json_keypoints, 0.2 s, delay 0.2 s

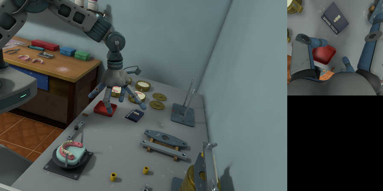R 526 238 61, 19 2 -98, 1 -100 -2, 73, tips 0 -43 151, 124 0 138, 0 50 157, -124 0 138. Camera 826 -433 504, -25 86 -45, 90 38 22
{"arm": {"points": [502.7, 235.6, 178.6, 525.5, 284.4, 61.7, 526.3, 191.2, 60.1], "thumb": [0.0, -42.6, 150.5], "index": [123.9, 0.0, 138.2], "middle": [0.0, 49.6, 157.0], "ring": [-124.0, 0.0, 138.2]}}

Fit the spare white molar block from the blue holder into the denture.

{"arm": {"points": [553.4, 272.1, 175.9, 567.6, 300.7, 56.8, 564.3, 244.1, 56.3], "thumb": [0.0, -24.3, 127.1], "index": [123.8, 0.0, 138.3], "middle": [0.0, 29.5, 127.2], "ring": [-123.9, 0.0, 138.3]}}
